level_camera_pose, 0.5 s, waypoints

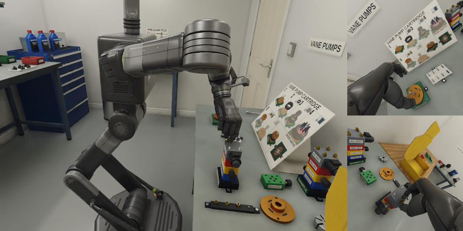R 203 356 617, 0 100 -1, 25 -1 -97, 4, tips 15 33 125, 17 60 126, 6 45 63, -10 43 56, -22 42 51. L 265 284 1036, 0 100 0, -99 0 11, 72, tips 15 -3 125, 23 -90 126, 6 -91 126, -10 -40 66, -22 -39 59. Base. Camera 530, 2 41 91, 100 -4 0
R551589404500600499525499403004t500500500i500500500m500500500r500500500l500500500 L566571509500600500401500511072t500500500i500500500m500500500r500500500l500500500 B500500500

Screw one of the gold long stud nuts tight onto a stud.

R551589404500600500598500480008t500497500i499503500m500499508r500498508l501497507 L566571509500600500401500511073t500501500
